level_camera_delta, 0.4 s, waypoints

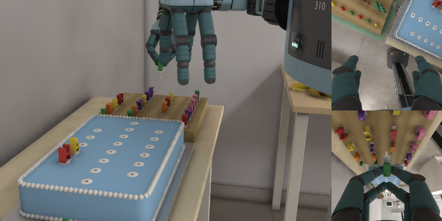R -16 261 1302, -12 81 -57, 98 0 -21, 7, tips 19 -11 130, 19 12 131, -19 5 127, -19 -5 128. L 30 129 610, 0 100 0, -20 0 98, 112, tips 19 66 131, 19 -66 131, -19 -66 131, -19 66 131. Base. Camera 1314, 0 31 95, 100 -1 0

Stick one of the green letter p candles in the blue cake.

R436500340499500500493t500521489i500467479m500477485r500525483 L500500500500500500500 B500500500
